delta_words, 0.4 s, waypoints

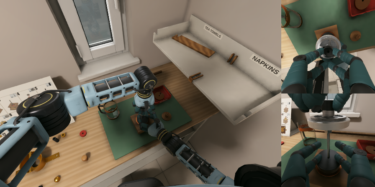R 14 661 337, -62 21 76, 78 0 63, 31, tips 19 -23 131, 19 24 131, -19 24 131, -19 -23 131. L 15 564 324, 0 100 0, 98 0 19, 14, tips 19 15 130, 19 -15 130, -19 -5 128, -19 6 127. Base. Camera 761, 0 80 60, 100 0 0

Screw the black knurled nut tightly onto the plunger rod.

R right 1 down 10 near 1 tipnear 1 tipright 1 open 1t500500500i500500500m500497499r500501499 L left 8 away 2 cw 25 close 14t500483493i500527486m500517489r500483489 B500500500
